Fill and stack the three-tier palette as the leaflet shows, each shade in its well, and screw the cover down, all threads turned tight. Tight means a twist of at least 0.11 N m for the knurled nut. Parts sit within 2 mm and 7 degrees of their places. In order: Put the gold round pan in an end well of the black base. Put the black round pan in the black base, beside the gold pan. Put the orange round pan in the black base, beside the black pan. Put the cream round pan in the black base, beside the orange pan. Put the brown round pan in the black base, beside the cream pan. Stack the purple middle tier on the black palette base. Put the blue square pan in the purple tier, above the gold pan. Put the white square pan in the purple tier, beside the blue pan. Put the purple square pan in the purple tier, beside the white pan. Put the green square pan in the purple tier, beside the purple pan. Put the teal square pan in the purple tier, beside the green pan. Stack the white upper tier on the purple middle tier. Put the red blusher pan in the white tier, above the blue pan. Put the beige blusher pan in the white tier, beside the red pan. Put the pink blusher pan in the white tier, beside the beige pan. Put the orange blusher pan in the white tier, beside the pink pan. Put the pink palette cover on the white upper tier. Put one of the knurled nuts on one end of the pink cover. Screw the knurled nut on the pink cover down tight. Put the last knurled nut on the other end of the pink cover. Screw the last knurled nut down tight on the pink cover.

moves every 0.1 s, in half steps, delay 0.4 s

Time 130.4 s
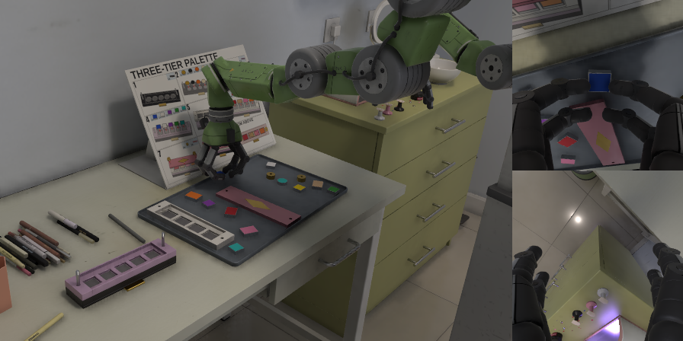C526 R604630630500600500400500498126t518426647i518574647m482574647r482426647e639585563 L487668577507599490583500556018t518519630i518484630m482487629r482513629e533584529

L449490396498534499500
L449494396498534499500
L451494397498534499500
L453494398498534499500
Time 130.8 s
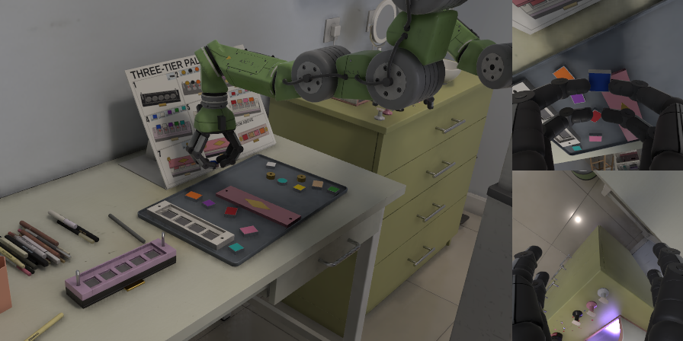C526 R604630630500600500400500498126t518426647i518574647m482574647r482426647e639584563 L480657562504599489592500539018t518518630i518484631m482488629r482512629e535583518

L453492398499536502500
L451492397499536502500
L450494399499534502500
L450494399497534501500
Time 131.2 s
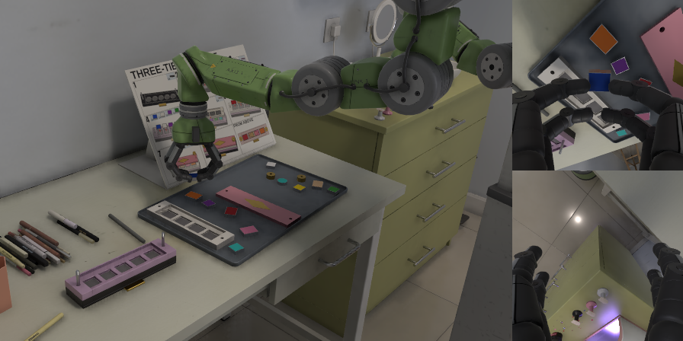C526 R604630630500600500400500498126t518426647i518574647m482574647r482426647e639584563 L471656544503599488598499518018t518518630i518484631m482488629r482512629e535585511

L450494399497536501500
L450492399500536500500e477508469
Re499502502 L452492400500534500500e475510468
L452492400499536502500
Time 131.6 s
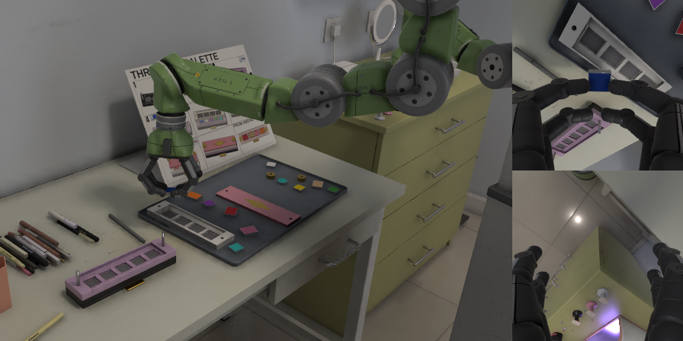C526 R604630630500600500400500498126t518426647i518574647m482574647r482426647e639584563 L459654520499599488599500489018t518518630i518484631m482488629r482512629e532588502

L450490399499536502500
L450492399499536502500
L452492400497536501500
L452494400497536501500
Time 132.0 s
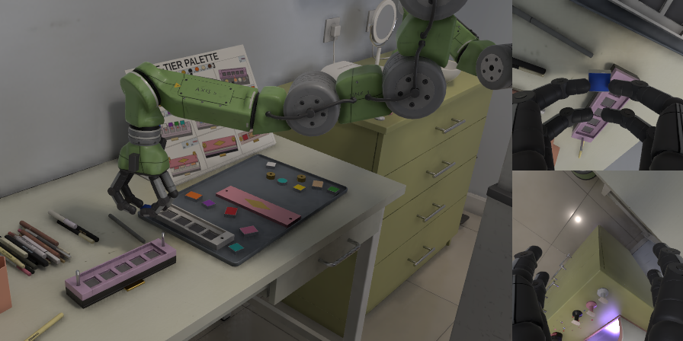C526 R604630630500600500400500498126t518426647i518574647m482574647r482426647e639585563 L448653499496599489593500464018t518518630i518484631m482488629r482512629e527589495

L453498403499534502500
L460514417499526502500
L472530438499516502500
L486538469499508502500
